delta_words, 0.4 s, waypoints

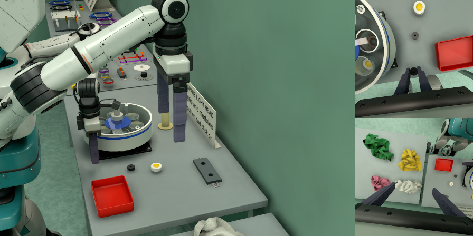R -14 463 855, 0 100 0, -27 0 96, 128. L -280 806 1230, -1 100 0, 27 0 -96, 25. Camera 866, 0 47 88, 100 0 0

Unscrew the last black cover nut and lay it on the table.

R right 0 L right 6 down 43 near 4 cw 9 close 10
